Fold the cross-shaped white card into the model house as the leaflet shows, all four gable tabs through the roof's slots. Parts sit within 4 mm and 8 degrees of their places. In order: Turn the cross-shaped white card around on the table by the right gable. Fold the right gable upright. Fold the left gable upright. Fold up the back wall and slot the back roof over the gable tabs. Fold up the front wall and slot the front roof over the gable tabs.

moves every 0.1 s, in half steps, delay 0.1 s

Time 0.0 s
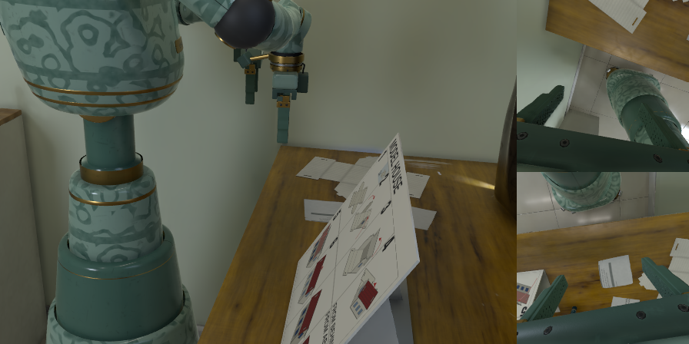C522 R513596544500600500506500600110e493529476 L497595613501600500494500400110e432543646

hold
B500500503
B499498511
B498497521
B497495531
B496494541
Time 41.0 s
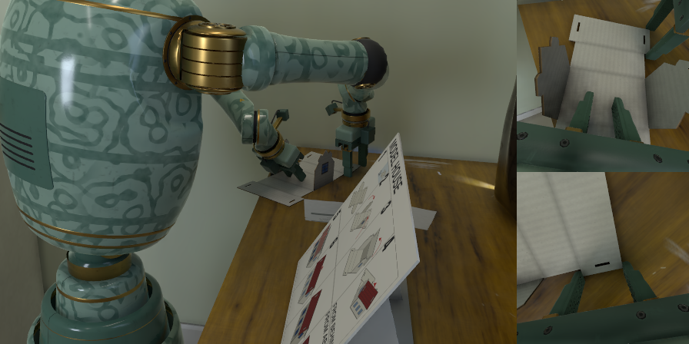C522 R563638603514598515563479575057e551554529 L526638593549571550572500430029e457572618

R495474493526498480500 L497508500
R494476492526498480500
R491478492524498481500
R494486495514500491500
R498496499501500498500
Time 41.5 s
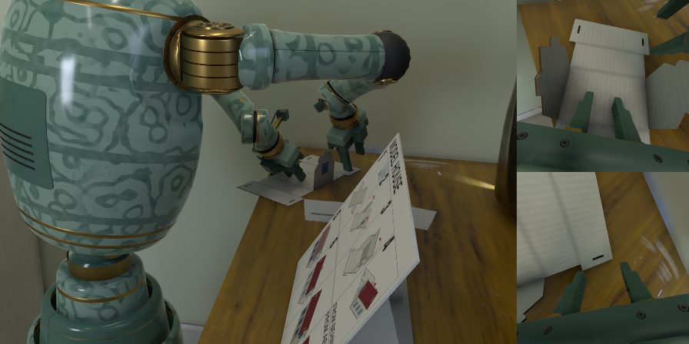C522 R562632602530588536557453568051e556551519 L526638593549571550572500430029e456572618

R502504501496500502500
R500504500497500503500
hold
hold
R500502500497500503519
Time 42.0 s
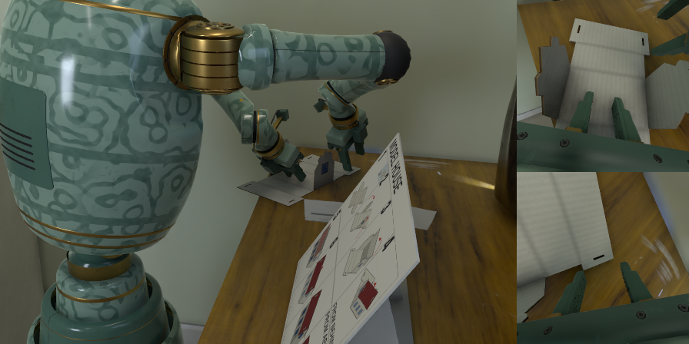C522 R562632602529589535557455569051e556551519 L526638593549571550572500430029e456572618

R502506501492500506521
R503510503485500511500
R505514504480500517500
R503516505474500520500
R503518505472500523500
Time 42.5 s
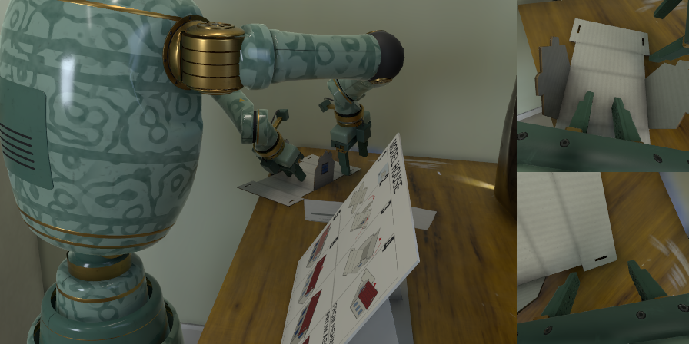C522 R563635603517596520562474574072e552552526 L526638593549571550572500430029e456572618

R503518505473500522500
R502514504476500522500
R500510503481500516500
R500506503489500509500
R502504501495500503500
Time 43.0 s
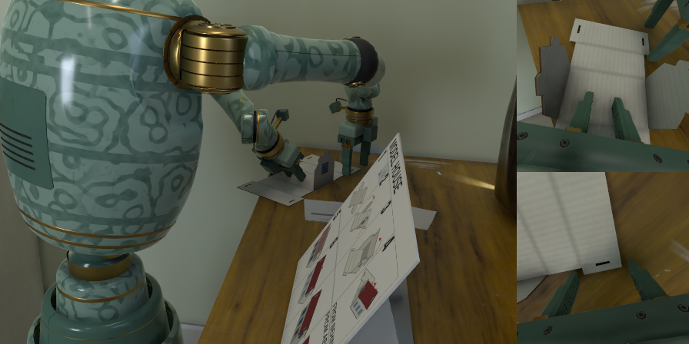C522 R563639604500600501564499577072e544557539 L526638593549571550572500430029e456572618

hold
hold
R501498498
hold
R501502498
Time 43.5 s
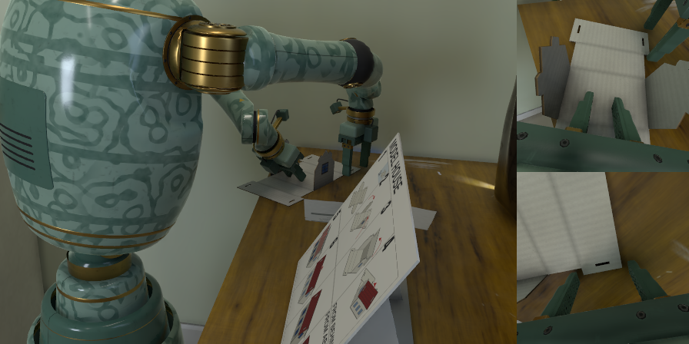C522 R563639604500600500564500577072e544557539 L526638593549571550572500430029e456572618

R501508498
R501510498
R500508500
R500508500
R500508500
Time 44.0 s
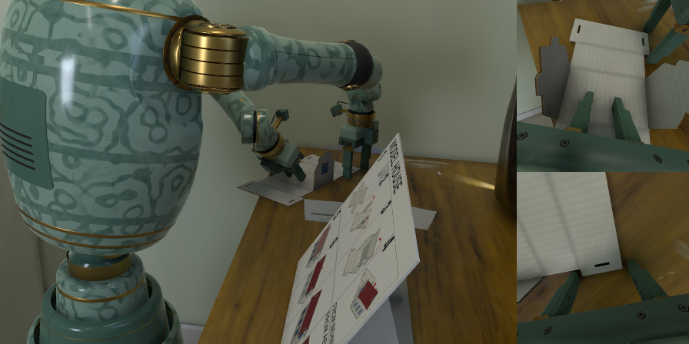C522 R564641603500600500564500577073e543559540 L526638593549571550572500430029e456572618

R500508500
hold
R500506500502500501478
hold
hold
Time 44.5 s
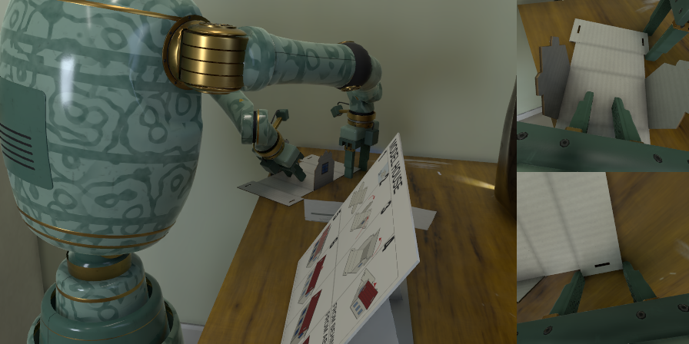C522 R564641603499600500564500576057e543559540 L526638593549571550572500430029e456572618

hold
R500504500
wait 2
R500496500507500492500
R500488500515500486500
R500480497521500481500
R498474496526498480500
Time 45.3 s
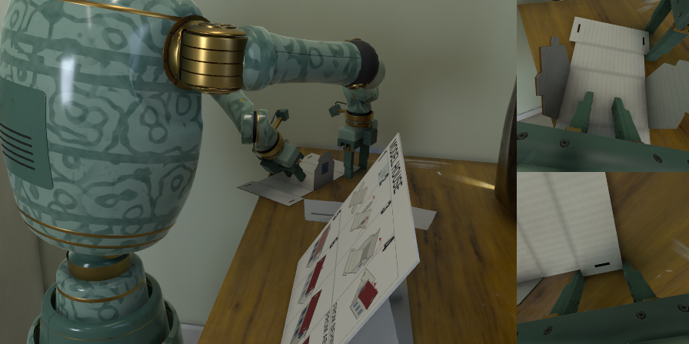C522 R563639603507599508564490576057e549555533 L526638593549571550572500430029e456572618

R497472495527498478500 L497510500
R495474493524498478500
R494474492524498478500 L497508500
R492478493524498481500
R494486495514498491500
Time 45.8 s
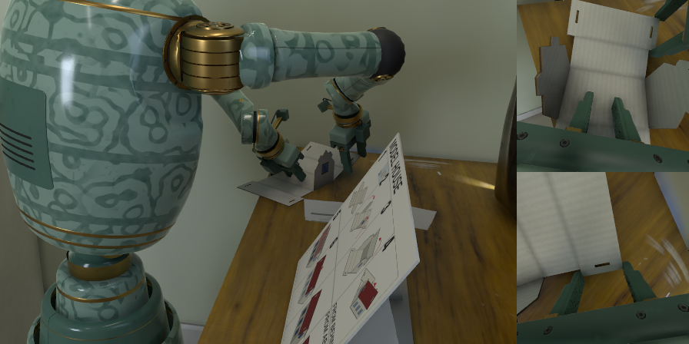C522 R562633602528590533558457569057e555549520 L526638593549571550572500430029e456572618

R498496499
R503510503486500509500
R506520505476500519500
R505524507473500522500
R503522505476500522511
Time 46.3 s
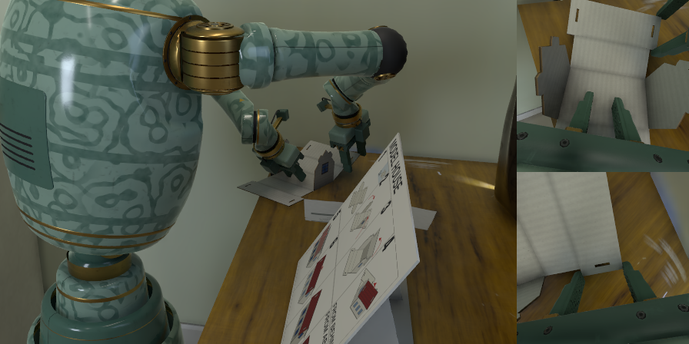C522 R563635602521595525560467573057e553550526 L526638593549571550572500430029e456572618

R502514504487500512500
R502504501496502502500
hold
R502500501500500500500
R502508501491500508500
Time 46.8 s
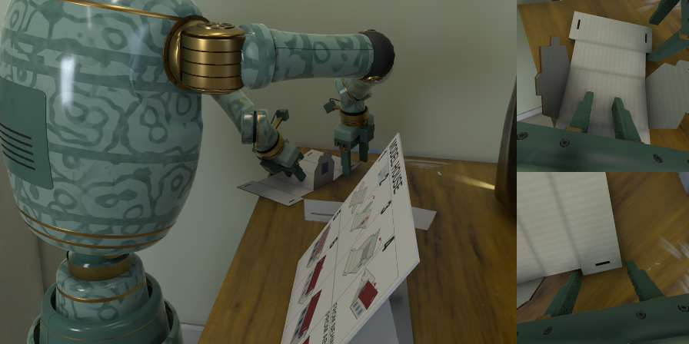C522 R563637603513598516563479575068e551552529 L526638593549571550572500430029e456572618

R502516501483500514500
R500518503480500517500
R502516501481500516500
R500508500489500509500
hold
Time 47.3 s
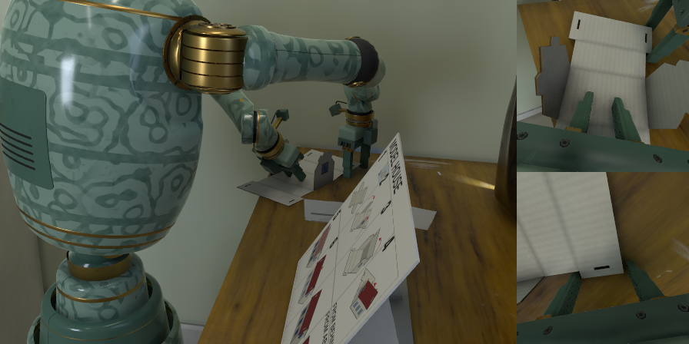C522 R563641603501600501564499577068e544558539 L526638593549571550572500430029e457572618

hold
R502498501500500500500
hold
hold
hold
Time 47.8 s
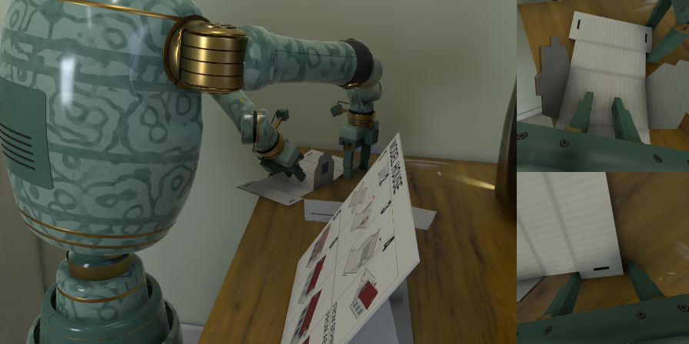C522 R563641604500600500564500577068e543558540 L526638593549571550572500430029e456572618

hold
R500502500
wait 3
R497496495
R494492492
R495488493498502499500
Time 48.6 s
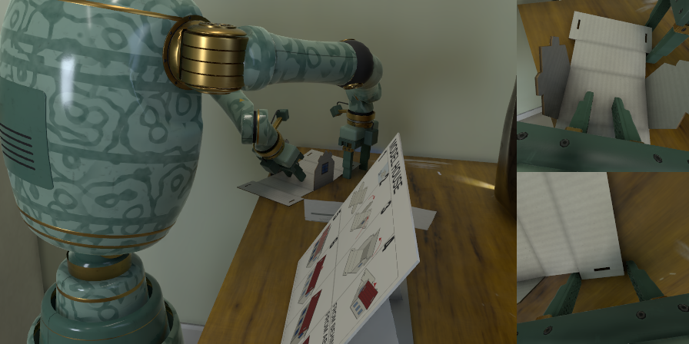C522 R563640603500600501564500577068e545557538 L526638593549571550572500430029e456572618

R495486496
R495482496499500502500
R495476493499500502492
R490468494497500503500
R481464491493498508489
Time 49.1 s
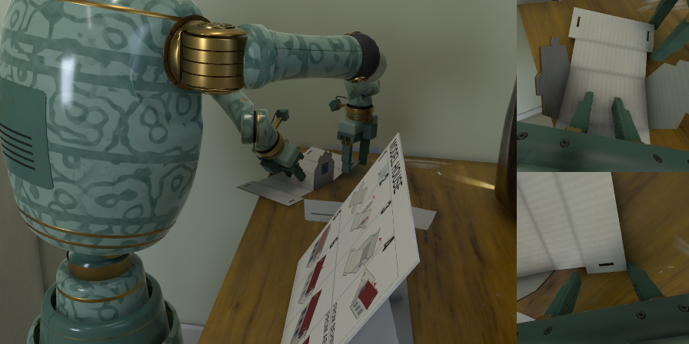C522 R562635602500600500565500576062e546552536 L526638593549571550572500430029e456572618

R473458492489498509500
R461460493488498511490
R454462495485498514500
R457464492484498515495
R455466485488500511500 L502506501
